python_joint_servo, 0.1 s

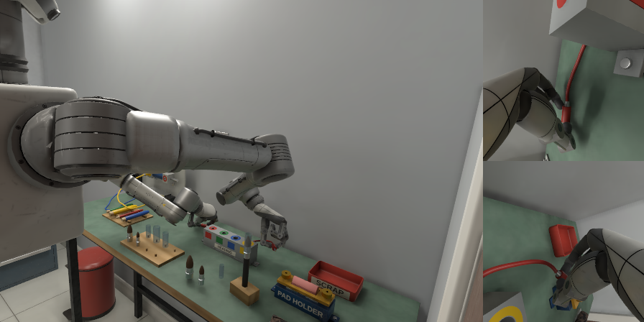R joints 79 30 -104 78 69 -101 116, 666 -237 84, -39 -32 -86, 55 -83 5, 2, tips 18 37 122, 19 63 124, 7 49 67, -11 47 60. L joints 54 32 -86 80 7 -64 53, 738 160 9, 27 54 -80, -90 44 0, 14, tips 16 -30 122, 18 -72 124, 7 -47 79, -11 -43 71. Torso joints 809. Base. Camera -106 -650 567, 79 58 -22, 60 -79 6
right.servo_j([1.370, 0.521, -1.807, 1.363, 1.207, -1.767, 2.026])
right.gripper.move(0.002)
right.move_thumb(0.018, 0.037, 0.122)
right.move_index(0.019, 0.063, 0.124)
right.move_middle(0.007, 0.049, 0.067)
right.move_ring(-0.011, 0.047, 0.060)
left.servo_j([0.951, 0.561, -1.510, 1.398, 0.121, -1.115, 0.929])
left.gripper.move(0.014)
left.move_thumb(0.016, -0.030, 0.122)
left.move_index(0.018, -0.072, 0.124)
left.move_middle(0.007, -0.047, 0.079)
left.move_ring(-0.011, -0.043, 0.071)
torso.move(0.809)
base.move(0.000, 0.000, 0.000)

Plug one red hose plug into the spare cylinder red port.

right.gripper.move(0.000)
right.move_thumb(0.018, 0.048, 0.118)
right.move_index(0.022, 0.050, 0.117)
left.move_index(0.017, -0.072, 0.124)
left.move_middle(0.006, -0.047, 0.080)
